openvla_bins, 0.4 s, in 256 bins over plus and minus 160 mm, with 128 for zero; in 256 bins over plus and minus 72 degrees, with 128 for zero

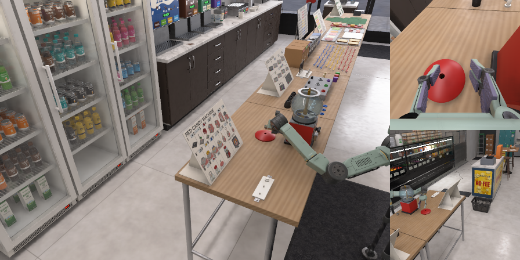R 472 -9 1749, 13 14 98, 97 17 -15, 65. Base. Camera 998, -3 -85 -53

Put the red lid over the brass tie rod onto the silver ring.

129 146 139 128 128 128 138 128 128 128
